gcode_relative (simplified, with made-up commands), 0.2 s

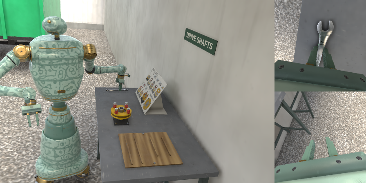R 456 -219 76, 71 4 -70, 5 -100 0, 33. L -50 574 12, 0 0 -100, 99 -17 0, 18. Base. Camera 1786 -248 890, -80 44 -40, 44 89 10

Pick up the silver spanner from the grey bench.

T2 G91 G1 X0.0 Y0.0 Z0.0 A0.0 B0.0 C0.0 S0.5
